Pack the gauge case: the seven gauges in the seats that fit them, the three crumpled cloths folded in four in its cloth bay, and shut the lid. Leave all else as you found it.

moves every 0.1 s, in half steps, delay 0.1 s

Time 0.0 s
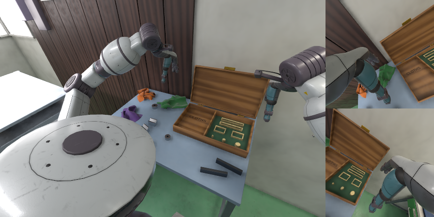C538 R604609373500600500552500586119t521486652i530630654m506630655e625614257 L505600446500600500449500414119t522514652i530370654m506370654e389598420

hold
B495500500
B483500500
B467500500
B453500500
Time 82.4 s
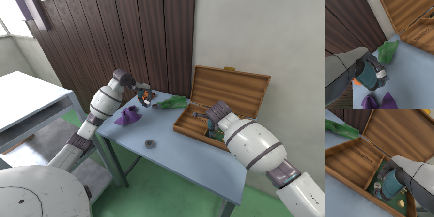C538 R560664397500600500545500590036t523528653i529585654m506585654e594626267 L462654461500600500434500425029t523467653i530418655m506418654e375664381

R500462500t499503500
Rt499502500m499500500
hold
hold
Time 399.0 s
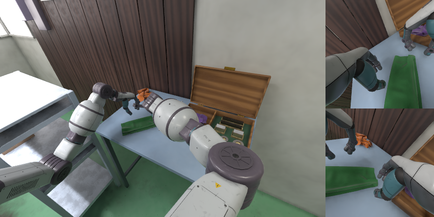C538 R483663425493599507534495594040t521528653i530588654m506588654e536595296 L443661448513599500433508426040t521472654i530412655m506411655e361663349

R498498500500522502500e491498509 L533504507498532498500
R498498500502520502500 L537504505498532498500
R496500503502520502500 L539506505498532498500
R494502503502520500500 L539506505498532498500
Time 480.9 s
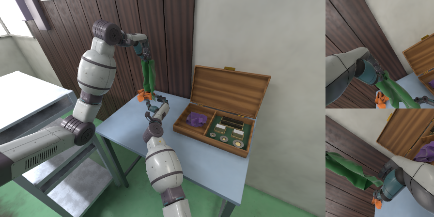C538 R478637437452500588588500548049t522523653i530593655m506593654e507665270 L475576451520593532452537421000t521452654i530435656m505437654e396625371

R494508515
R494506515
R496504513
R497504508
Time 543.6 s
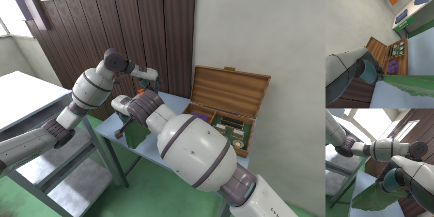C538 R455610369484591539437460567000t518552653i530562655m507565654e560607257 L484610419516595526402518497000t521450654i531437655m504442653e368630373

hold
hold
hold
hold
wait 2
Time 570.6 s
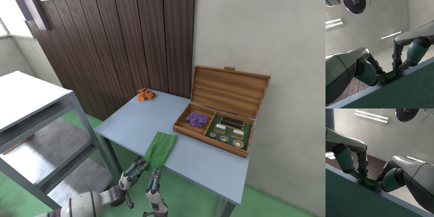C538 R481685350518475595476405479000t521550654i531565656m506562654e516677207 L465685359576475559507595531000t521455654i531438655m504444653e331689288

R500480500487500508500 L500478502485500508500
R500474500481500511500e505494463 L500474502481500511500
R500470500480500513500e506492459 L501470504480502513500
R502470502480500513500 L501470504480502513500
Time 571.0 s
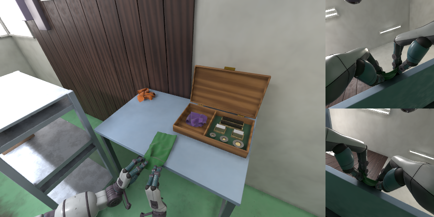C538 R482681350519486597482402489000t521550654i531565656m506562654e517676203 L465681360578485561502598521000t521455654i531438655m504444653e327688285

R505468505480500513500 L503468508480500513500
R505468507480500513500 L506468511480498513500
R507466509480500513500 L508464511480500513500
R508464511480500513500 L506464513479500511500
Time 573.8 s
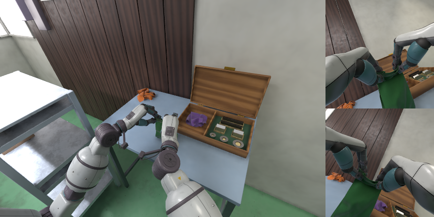C538 R503632385509559581522420556000t521550654i531565656m505562654e544651227 L486632396568559545461580454000t521455654i531438655m504444653e369689302

R519464532493500505500 L521464531495502505500e498470585
R520462529494500503500 L518460530495502505500e498466585
R518460526494500503500 L518460526494500503500e497464579
R517454522494500503500 L517456520494500503500e509466565
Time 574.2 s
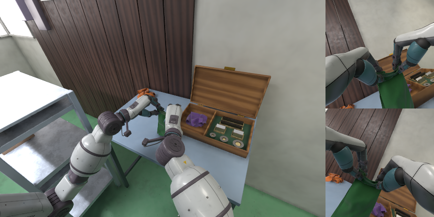C538 R507626391508562578524423559000t521550654i531565656m505562654e547646233 L490625402566562542458577452000t521455654i531438655m504444653e369685315

R516452516495500505500 L516454514494500503500
R518452510495500505500 L518452510494500503500
R519450505496500503500 L519450505494500503500e520466554
R517448504496500501500 L517448504e503460564
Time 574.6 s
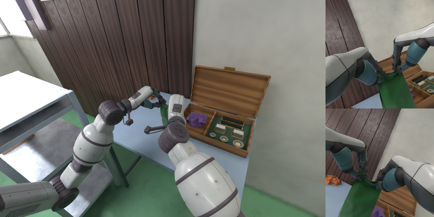C538 R510616394506565576526426562000t521550654i531565656m505562654e551638239 L493616404565565540457574448000t521455654i531438655m504444653e373678326

R514450502 L513450504498500502500e507464553
R512452500 L514452500
R514460498 L512460496
R512470496 L510470497
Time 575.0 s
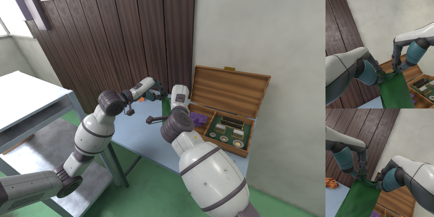C538 R513605394506566575527427563000t521550654i531565656m505562654e555630241 L497605405564566539456573447000t521455654i531438655m504444653e377670338

R506484497 L506486497
R500494500 L502492500
hold
hold
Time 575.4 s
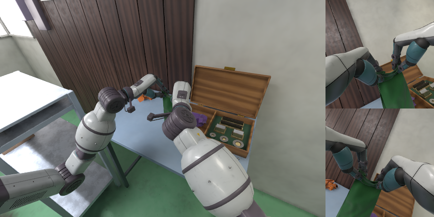C538 R514603394506566575526427563000t521550654i531565656m505562654e556629242 L497603405564566539456573447000t521455654i531438655m504444653e379670339

hold
hold
hold
hold
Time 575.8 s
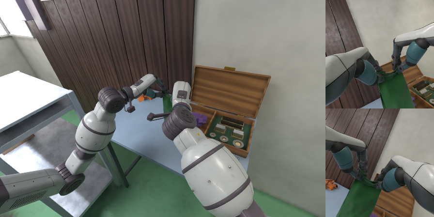C538 R514603394506566575527427563000t521550654i531565656m505562654e556629241 L497603405564566539456573448000t521455654i531438655m504444653e379670339

hold
hold
hold
hold
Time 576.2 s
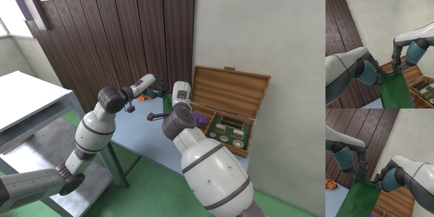C538 R514603394506566575526427563000t521550654i531565656m505562654e556629241 L497603405564566539456573448000t521455654i531438655m504444653e379670339

R506498501 L506498501
R512496502 L512496502
R521492503 L519492503e508488513
R525492505 L525492505e503482522
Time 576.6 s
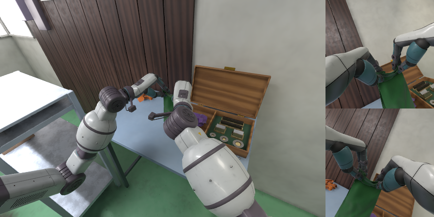C538 R516603394506566575527427563000t521550654i531565656m505562654e556628241 L499602405564566539456573448000t521455654i531438655m504444653e380669339

R525488505 L527490504e502480526
R525490505500500502500 L527492504e505480523
R527490504 L525492505
R527490504 L525490507
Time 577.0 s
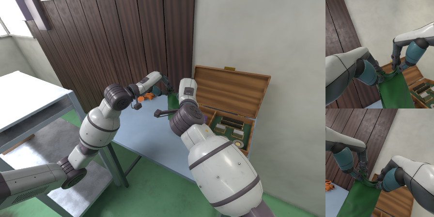C538 R522600396506566575527427563000t521550654i531565656m505562654e558625240 L505600406564566539456573447000t521455654i531438655m504444653e382664344

R527492506 L527492504
R529494506e509482495 L527492504
R529494506 L527494506e514486512
R527494506 L527494508e507482519
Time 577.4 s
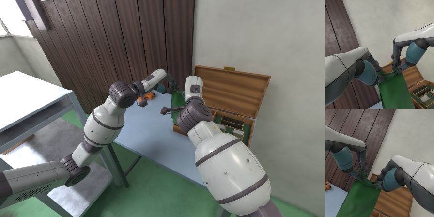C538 R528599397506566575527427562000t521550654i531565656m505562654e560622239 L511599407564566539456573448000t521455654i531438655m504444653e386662346

R525498509 L527498508e503480522
R525498509 L527498508e503480520
R527500508 L525500509
R527502506 L525502507
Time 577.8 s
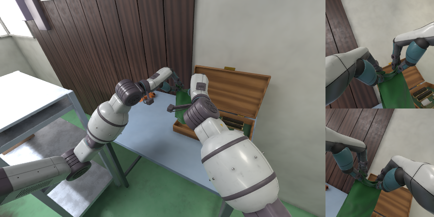C538 R533598399506566575527427563000t521550654i531565656m505562654e561620238 L516598409564566539456573447000t521455654i531438655m504444653e388658350

R523504505 L525504505e509492507
R521506505 L521506505e500488514
R517512506 L515510506e492488515
R513516506498500500500 L511514505498502500500e489490512
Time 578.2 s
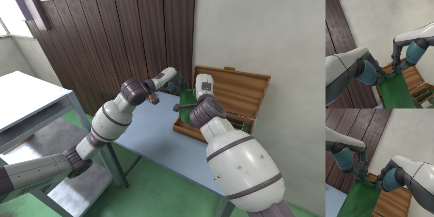C538 R537600400506566575527427563000t521550654i531565656m505562654e561620238 L521600410564566539456573448000t521455654i531438655m504444653e388656352

R508518503 L508520503e491496505
R506522501498500502500 L506524501498500500500e494504499
R504528501498500502500 L504528501498500502500e495508495
R502528502 L502526502498500502500
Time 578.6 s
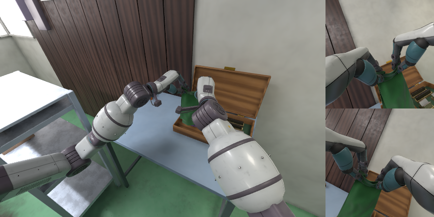C538 R539604400505567574528428564000t521550654i531565656m505562654e561621237 L522604411564567538456572447000t521455654i531438655m504444653e387656352

R500528502498500500500 L500528502496500501500
R500530500496500501500 L500530502496500501500
R500526500496500503500 L500528502
R500528500 L500528500498500502500
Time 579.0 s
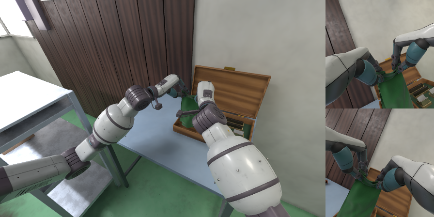C538 R539610400504569573528430565000t521550654i531565656m505562654e560623236 L522610411563569536455571445000t521455654i531438655m504444653e386658350

R502524502 L500522500
R502516502498500500500 L502514502
R500506500 L502508500
R500502500 L500504500498500500500
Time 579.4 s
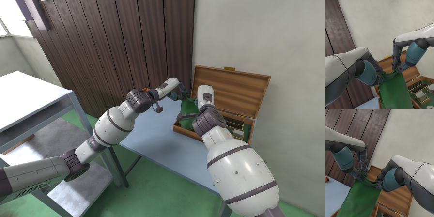C538 R539614401504569572529430566000t521550654i531565656m505562654e559625236 L522614411562569536454570445000t521455654i531438655m504444653e385659349

hold
hold
hold
hold
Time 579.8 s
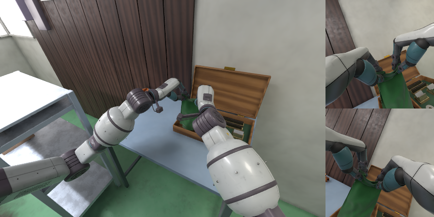C538 R539614401504570572529430566000t521550654i531565656m505562654e559625236 L522614411562570535454569444000t521455654i531438655m504444653e385660349

hold
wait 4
R503504504 L503504504
R505508509 L505508509
R510514515 L510514515
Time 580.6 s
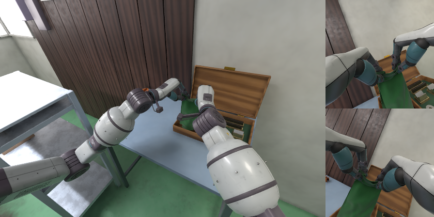C538 R540615401504570572529430566000t521550654i531565656m505562654e559625237 L523615412562570535454569444000t521455654i531438655m504444653e386659349

R511518521 L513518520
R513520522e496500515 L515520522
R513520522 L515518522
R515516522 L513518522
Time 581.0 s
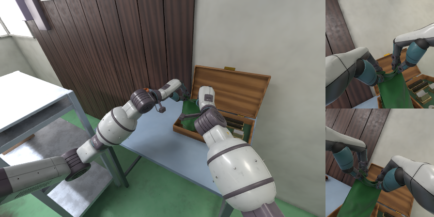C538 R542618406504569572529430566000t521550654i531565656m505562654e558625239 L525619416562570535454569444000t521455654i531438655m504444653e387659349

R513520522498500500500 L513518522
R513520522 L513518522498500502500
R513518522498500502500 L515518522
R513520522 L515520522
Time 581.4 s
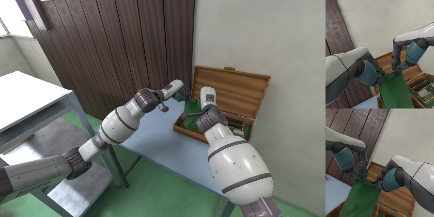C538 R545622410504570571529431567000t521550654i531565656m505562654e557626242 L528622420562571535453568444000t521455654i531438655m504444653e388658350

R515518522 L513520520
R513520520 L511520521498500500500
R513520520498500500500 L513518520
R511518521 L513520522e505490509
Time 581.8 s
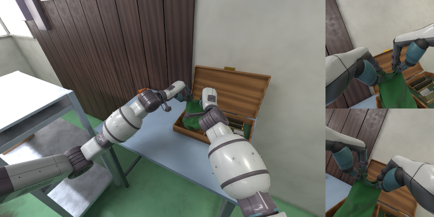C538 R547626414503571571529432567000t521550654i531565656m505562654e556627245 L531626425561571534453568443000t521455654i531438655m504444653e390657350

R515520522 L513520522e497482519
R515522520 L513522522e491476525
R513520520 L513520520498500500500e497480519
R511520521498502502500 L513520520e505486509
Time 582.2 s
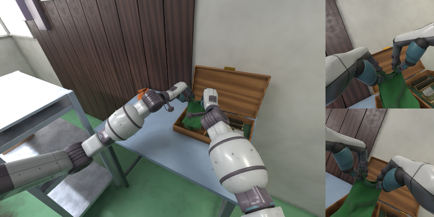C538 R550630419503571570529432568000t521550654i531565656m505562654e555627249 L534630429561571534453568443000t521455654i531438655m504444653e390653353

R513520520 L513520518498500502500e511492505
R513520520498500502500 L513522520498500502500e513492504
R513524520 L513522520e513492504
R513520520498500500500 L513520520498500500500e513490504
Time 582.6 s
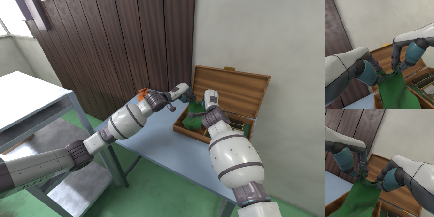C538 R553635424502572569530434568000t521550654i531565656m505562654e553627254 L536636434561573533452566442000t521455654i531438655m504444653e392650355

R513520520496500501500 L511520521496500501500
R513522520 L511522519
R513522520498500502500 L513522520498500502500
R511524519498500502500 L513524520498500502500
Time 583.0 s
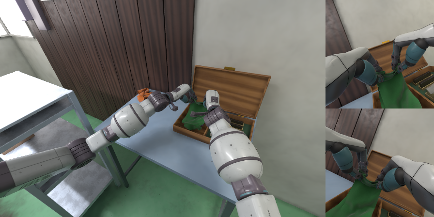C538 R555640428501574568531435570000t521550654i531565656m505562654e552626258 L539640438560574531452564441000t521455654i531438655m504444653e395648356

R513520520496502503500 L513520520496498503500
R513522518 L511522519
R511520519496500501500 L513522518496500503500
R510520515 L510518515
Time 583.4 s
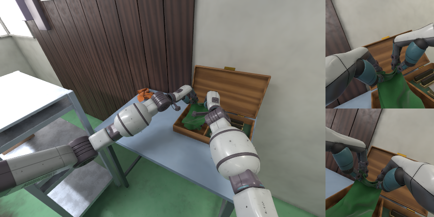C538 R558645432500575566532437571000t521550654i531565656m505562654e550624262 L541645442559575530451562439000t521455654i531438655m504444653e398646357

R508512513498500502500 L508510511
L503508506
hold
hold
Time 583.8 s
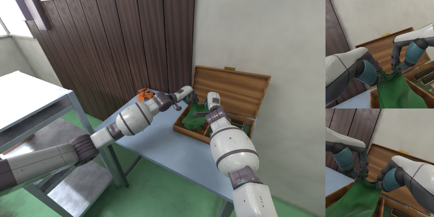C538 R559646433499576565532438572000t521550654i531565656m505562654e550623264 L542646444558576529451562439000t521455654i531438655m504444653e400645357

hold
hold
R497502496 L497502496
R495504491 L493504491498500500500
R490506485e506504485 L488508484
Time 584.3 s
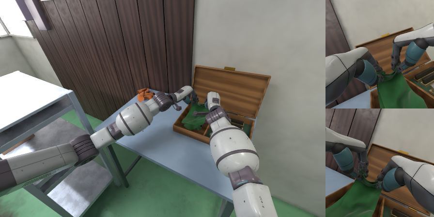C538 R558647433499576565532438572000t521550654i531565656m505562654e550624263 L542647443558576529451562439000t521455654i531438655m504444653e399646357

R487506482498500500500e506506483 L487506482
R487508480e503510481 L487508480
R485510480e503512481 L485510480498500502500
R485512482 L485512480
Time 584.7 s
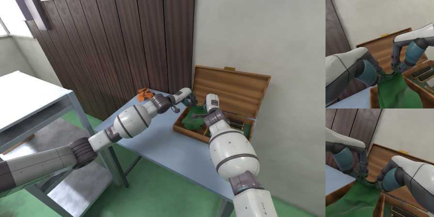C538 R556648429499576565532439572000t521550654i531565656m505562654e550625260 L540648440558576529451562439000t521455654i531438655m504444653e396648355

R487512482 L487510480
R487512482498500500500 L487512482498500500500
R487514482 L485514482
R486512484498500502500 L486514484
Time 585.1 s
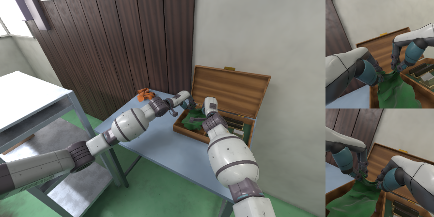C538 R554650425500577564533439572000t521550654i531565656m505562654e551628256 L537650435558577528450560438000t521455654i531438655m504444653e393652353

R488518484 L486518484
R488518486 L488518486498500502500
R488518486 L490518483
R488518486498500500500 L490520483
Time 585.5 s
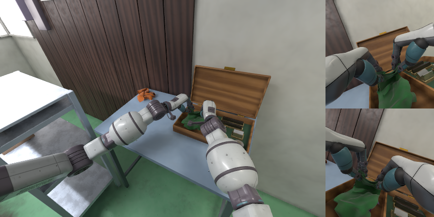C538 R551654422499577564533440573000t521550654i531565656m505562654e550632253 L533654432557577528450559437000t521455654i531438655m504444653e389656351

R488520486 L488522486498500500500
R488516486 L488520488e483508496
R490520487498500502500 L490522489e485508496
R490522489 L490522489
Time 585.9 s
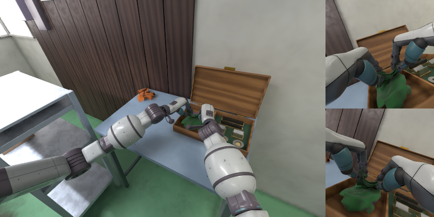C538 R548658419499578563533441573000t521550654i531565656m505562654e550635250 L531658429557578527450559437000t521455654i531438655m504444653e386659349

R490522489 L492524489498500502500
R490522489498500500500 L491524491
R492520489 L493524491
R493518493 L493520493498500500500
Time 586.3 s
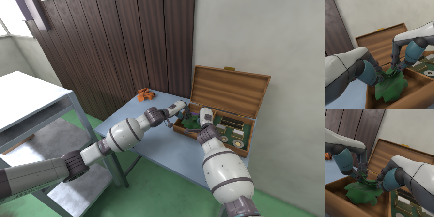C538 R546661417498578563534442574000t521550654i531565656m505562654e549637248 L530662427556578527449558436000t521455654i531438655m504444653e385661348

R495514495 L495512495
R497508496
hold
hold
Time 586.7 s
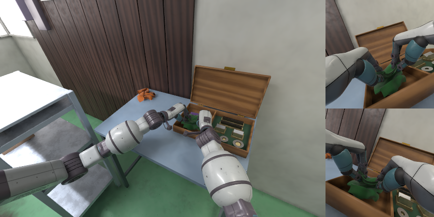C538 R545664415498578562534442574000t521550654i531565656m505562654e548639247 L528665426556579526449558436000t521455654i531438655m504444653e383662346

hold
R500502500 L500504500
R498504500 L498506498
R496506499 L498508498
R495506497 L496506499
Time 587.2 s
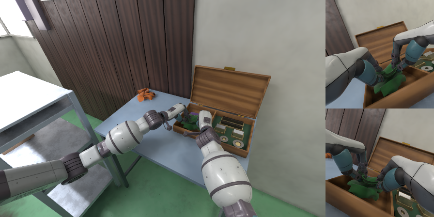C538 R545665415498578562534442574000t521550654i531565656m505562654e548640247 L528666425556579526449557436000t521455654i531438655m504444653e383663346

R496506499 L496506499
R498504498 L497506496
L500504498
hold
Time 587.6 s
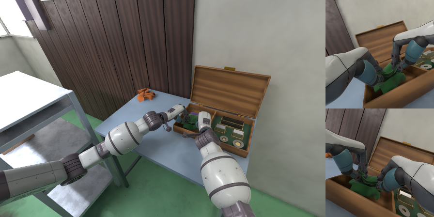C538 R544666415498578562534442574000t521550654i531565656m505562654e547641246 L528668425556579526449557436000t521455654i531438655m504444653e383664345

hold
Rt504534485i498476489m501493496 Lt504466485i498521490m502504496
Rt502515493i499495498m501503499 Lt502483493i499505497m501494499
Rt501493498i500509499m500514500 Lt501503498i500488499m500484501
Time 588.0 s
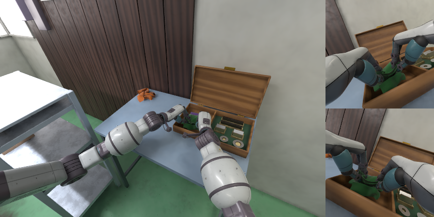C538 R544666415498578562534442574000t521550654i530566656m506563654e547641246 L528668425556579526449557436000t521454653i529437655m505442653e383663345

Rt501484499i500515499m500518501 Lt501512500i500483499m501482501
Rt501482500i500516498m500517501 Lt500515501i500482499m501480502
Rt500488501i500510499m500508501 Lt500510501i500489500m501489501
Rt500496501i500503500 Li500497501m500495501
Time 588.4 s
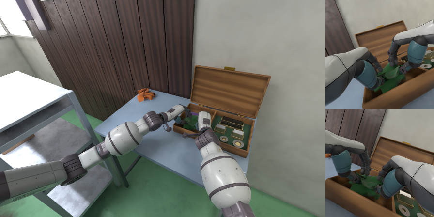C538 R544666415498578562534442574025t522536653i530581654m506581654e547641246 L528668425556579526449557436025t521465653i530419654m506420654e383663345

Rm500499500 Lt500500501
Rt500501500m500499500 Lt500499500i500502500
Ri500499500 Lt500499500
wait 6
R497496496 L495496497
R495492491 L493492491
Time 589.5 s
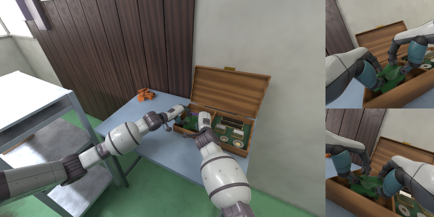C538 R544666415498578562534442574026t522535653i530581654m506581654e547641246 L528667425556579526449557436026t521465653i530419654m506418654e382664345

R492486483 L488484486
R489482479e514488482 L487480480
R489480479498500500500e516484484 L485476482
R491478481496500503500 L486476484498500502500
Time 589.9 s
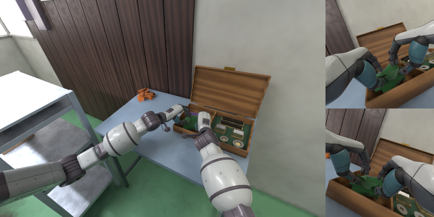C538 R543663411498578562534442574026t522535653i530581654m506581654e549639243 L525664422556579526449558436026t521465653i530419654m506418654e380665344

R493478481 L486474488496500503500
R496472482496498503500 L488472489496500503500
R496472484494498503500 L488470489494500503500
R498470486494500503500 L488470489
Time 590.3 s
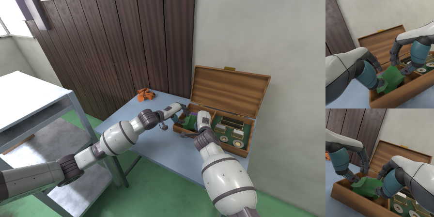C538 R541659408497580561535444575026t522535653i530581654m506581654e552637241 L523659419555580525449556435026t521465653i530419654m506418654e378664345

R500474488494500503500 L489468493494502503500
R503472492495500505500 L490472499495502505500
R510468497493500505500 L493468507493500505500
R512470498491500505500 L493470509491500505500
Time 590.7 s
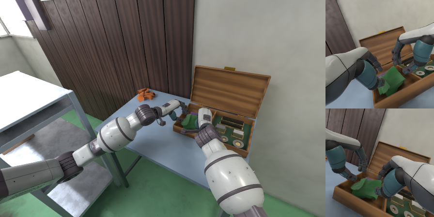C538 R541653405495582558536448577026t522535653i530581654m506581654e555631240 L520653418554582522447552433026t521465653i530419654m506418654e377662348

R514468500491500505500 L494468513491500505500
R514470500493500505500 L494468513493500505500e502468530
R514470500493500505500 L493470511493500505500e502470528
R514470500493498505500 L494468513493500505500
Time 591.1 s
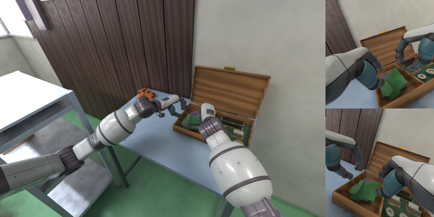C538 R544646405492585552538454580026t522535653i530581654m506581654e559623242 L519646420550585517446546430026t521465653i530419654m506418654e378655355

R510476501492498503500 L495474511493502505500
R508482499494500503500e511472505 L497480508494502503500
R504490499 L499490504496500503500
R502496500 L498496502
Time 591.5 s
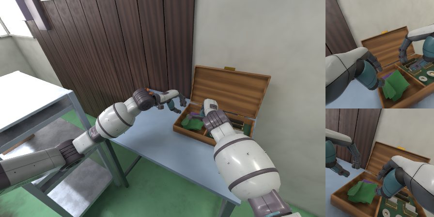C538 R546642404490587548539459582026t522535653i530581654m506581654e561617243 L518642422548587512444541428026t521465653i530419654m506418654e379651358

hold
hold
L500500500
Le517518479
